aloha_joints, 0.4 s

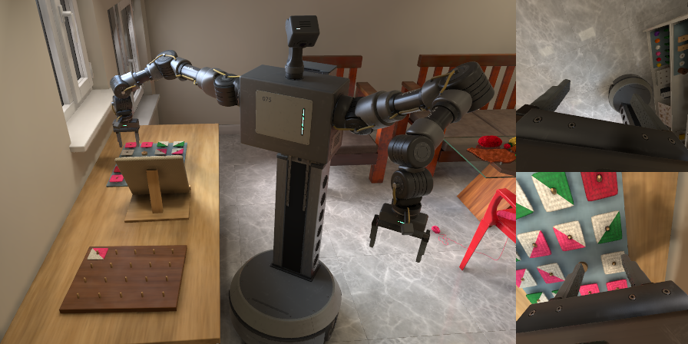R joints 76 111 -101 75 -67 11 22, 110 -796 81, 1 0 -100, 56 -83 0, 68. L joints -34 131 16 110 -55 22 136, 447 481 230, 0 0 -100, 0 -100 0, 110. Torso joints 722. Base. Camera 1340 530 947, -76 -40 -51, -47 88 1
[-0.590, 2.281, 0.279, 1.928, -0.963, 0.392, 2.366, 1.00, 1.324, 1.933, -1.771, 1.306, -1.170, 0.200, 0.380, 0.62, 0.722, 0.000, 0.000, 0.000]

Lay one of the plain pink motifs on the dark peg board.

[-0.588, 2.276, 0.293, 1.926, -0.980, 0.395, 2.362, 1.00, 1.270, 1.818, -2.044, 0.856, -0.992, 0.535, 0.148, 0.62, 0.718, 0.000, 0.000, 0.000]
